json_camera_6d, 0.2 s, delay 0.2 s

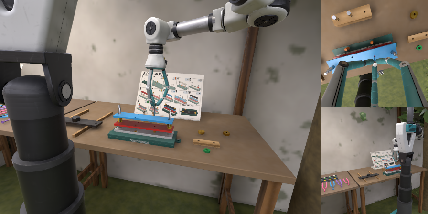R -25 -17 691, -3 97 26, 54 23 -81, 8, tips 0 -8 199, 9 6 199, -11 7 199. Base. Camera 351, 4 -96 -29
{"arm": {"position": [-0.025, -0.017, 0.691], "rotation": [0.843, -0.113, 0.526, 0.538, 0.233, -0.810], "gripper": 0.008, "thumb": [0.000, -0.008, 0.199], "index": [0.009, 0.006, 0.199], "middle": [-0.011, 0.007, 0.199]}, "base": [0.000, 0.000, 0.000]}

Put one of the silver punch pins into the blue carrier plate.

{"arm": {"position": [-0.024, -0.006, 0.695], "rotation": [0.843, -0.114, 0.526, 0.537, 0.234, -0.810], "gripper": 0.000, "thumb": [-0.001, 0.001, 0.196], "index": [-0.010, -0.001, 0.191], "middle": [0.010, -0.002, 0.191]}, "base": [0.000, 0.000, 0.000]}
